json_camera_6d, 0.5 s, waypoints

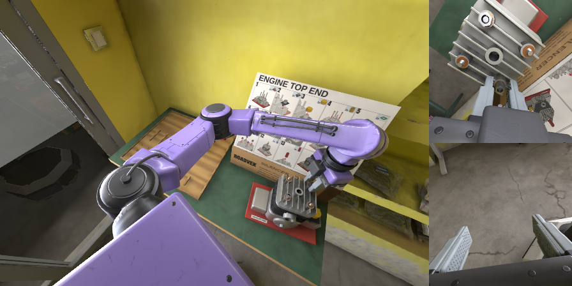R 83 945 517, -61 79 8, -68 -57 47, 94. L 307 127 497, 0 64 77, -6 -76 64, 23. Base. Head 48 50. Camera 1490, 0 -64 -77
{"right": {"position": [0.083, 0.945, 0.517], "rotation": [-0.419, -0.233, -0.877, -0.676, -0.565, 0.473], "gripper": 0.094}, "left": {"position": [0.307, 0.127, 0.497], "rotation": [-0.998, 0.050, -0.041, -0.065, -0.765, 0.641], "gripper": 0.023}, "base": [0.000, 0.000, 0.000], "head": [0.829, 0.872]}

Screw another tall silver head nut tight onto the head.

{"right": {"position": [0.082, 0.945, 0.517], "rotation": [-0.420, -0.233, -0.877, -0.676, -0.565, 0.473], "gripper": 0.094}, "left": {"position": [0.302, 0.110, 0.482], "rotation": [-0.997, 0.058, -0.049, -0.076, -0.764, 0.640], "gripper": 0.023}, "base": [0.000, 0.000, 0.000], "head": [0.829, 0.872]}
